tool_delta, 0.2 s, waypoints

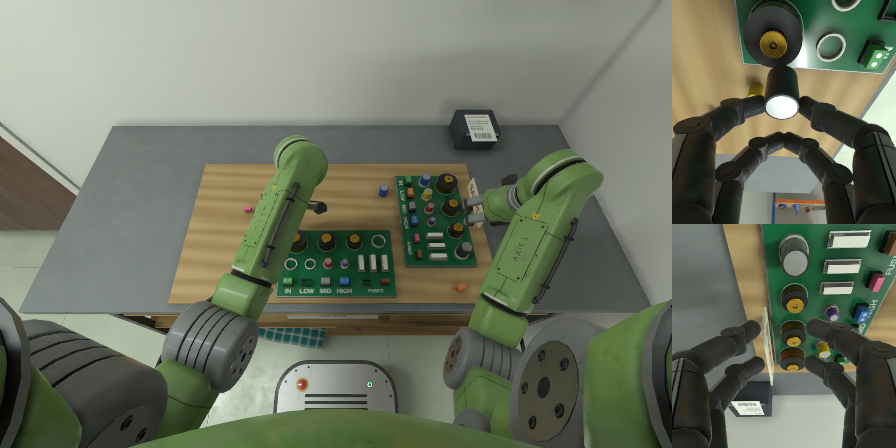R 339 603 369, 0 94 34, -100 0 -1, 37, tips 18 -27 146, 18 26 146, -18 26 147, -18 -26 147. L -149 635 345, -35 94 -2, 5 0 -100, 23, tips 18 17 146, 18 -22 146, -18 -4 146, -18 5 146. Base. Head 0 60. Camera 748, 0 87 50, 100 0 0

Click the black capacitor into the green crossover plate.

R500500500500500500499i500500500m500500500r500500500 L559497476503501509485t500470483i500544474m500542466r500458466 B500500500
